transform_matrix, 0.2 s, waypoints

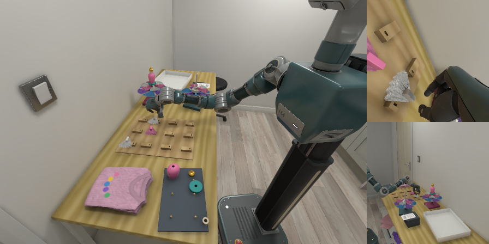R 594 -439 66, -13 -52 -84, 96 -27 2, 8, tips 15 30 124, 15 63 125, 6 44 74, -10 40 66, -22 39 60. Base. Camera 526 435 634, -10 -79 -60, -99 11 2
matrix: 0.237 0.963 -0.130 0.594 0.811 -0.270 -0.520 -0.439 -0.536 0.018 -0.844 0.066; gripper: 0.008; thumb: 0.015 0.030 0.124; index: 0.015 0.063 0.125; middle: 0.006 0.044 0.074; ring: -0.010 0.040 0.066; little: -0.022 0.039 0.060
base: 0.000 0.000 0.000

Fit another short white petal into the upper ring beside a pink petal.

matrix: 0.239 0.962 -0.129 0.594 0.816 -0.271 -0.511 -0.439 -0.527 0.017 -0.850 0.066; middle: 0.006 0.044 0.075; ring: -0.010 0.040 0.065; little: -0.021 0.039 0.060
base: -0.001 -0.001 0.000
